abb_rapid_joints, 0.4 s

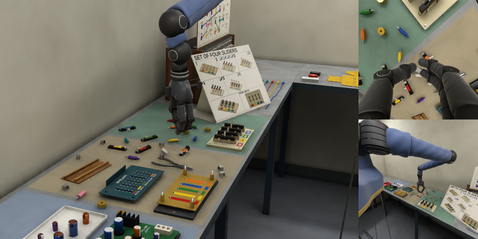R joints 77 62 -102 107 -75 -15 30, 619 -463 937, -5 -9 -99, -26 96 -8, 4, tips 0 -15 175, 15 9 176, -15 15 178. Torso joints 925. Base. Camera 902 998 1465, -18 -93 -32, -98 18 2
MoveAbsJ [76.6,61.7,-101.8,106.8,-75.0,-15.1,30.2], vmax, fine, tool0;
g_MoveTo 4.4;
Set_thumb [0.0,-15.2,175.5];
Set_index [15.2,8.9,176.2];
Set_middle [-15.2,14.5,178.5];
Set_torso [924.7];
Set_base [0.0,0.0,0.0];

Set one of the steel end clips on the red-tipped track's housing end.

MoveAbsJ [76.2,67.0,-105.8,119.0,-76.9,-19.9,48.1], vmax, fine, tool0;
g_MoveTo 0.0;
Set_thumb [0.0,-10.3,173.6];
Set_index [15.2,9.3,176.2];
Set_middle [-15.2,6.6,175.9];
Set_torso [925.5];
Set_base [-0.1,0.0,0.0];
